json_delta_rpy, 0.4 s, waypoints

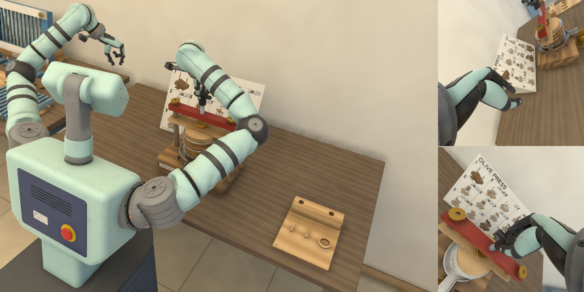R 551 -89 1113, -3 -1 -100, 100 0 -3, 19, tips 13 22 104, 19 53 105, 5 55 105. L 579 303 1119, -1 0 -100, -65 76 1, 6, tips 13 -26 104, 13 -53 105, 6 -36 62. Base. Camera -354 -600 1720, 71 34 -62, 47 -88 5

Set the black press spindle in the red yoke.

{"right": {"position": {"x": -0.1, "y": -0.7, "z": 0.1}, "grip": 0.18, "thumb": {"thumb_x": 0.0, "thumb_y": 1.2, "thumb_z": -0.1}, "index": {"index_x": 0.1, "index_y": 0.1, "index_z": 0.0}, "middle": {"middle_x": 0.0, "middle_y": -0.3, "middle_z": 0.1}}, "left": {"position": {"x": 0.7, "y": -0.1, "z": -0.4}, "rotation": {"roll": 0.0, "pitch": 0.1, "yaw": 0.0}, "thumb": {"thumb_x": 0.0, "thumb_y": 0.1, "thumb_z": 0.0}, "index": {"index_x": -0.1, "index_y": 0.0, "index_z": 0.0}, "middle": {"middle_x": -0.1, "middle_y": 0.1, "middle_z": 0.0}}, "base": {"forward": -0.2, "left": -0.1, "turn_left": 0.0}}
